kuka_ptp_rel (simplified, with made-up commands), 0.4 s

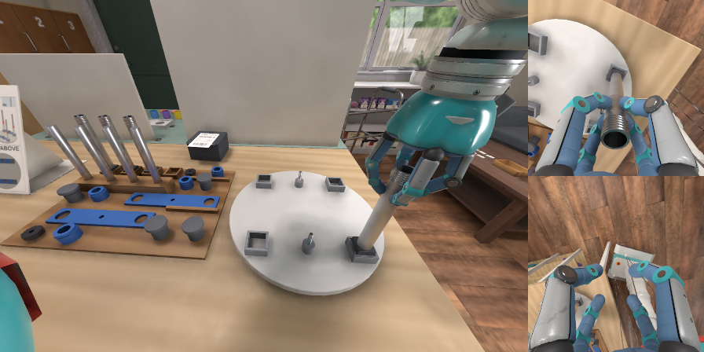R joints 92 108 -80 131 -69 88 71, 299 -401 1141, 0 0 -100, -87 49 0, 46, tips 0 -30 123, 30 0 123, 0 30 123, -30 0 123. L joints 88 20 -84 88 -92 79 0, 409 -11 966, 1 1 -100, 9 -100 -1, 18, tips 0 15 122, 16 0 122, 0 -17 122, -16 0 122. Torso joints 520. Base. Head 32 36. Camera 150 46 1129, 69 43 -59, 53 -85 0

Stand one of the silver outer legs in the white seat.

R: PTP_REL {A1 -0.04, A2 -0.06, A3 -0.03, A4 -0.11, A5 -0.03, A6 -0.01, A7 -0.07}
R: GRIP(46.7)
L: PTP_REL {A1 -0.84, A2 -0.63, A3 -0.69, A4 -0.68, A5 -0.82, A6 -0.74, A7 -0.10}
L: GRIP(3.3)
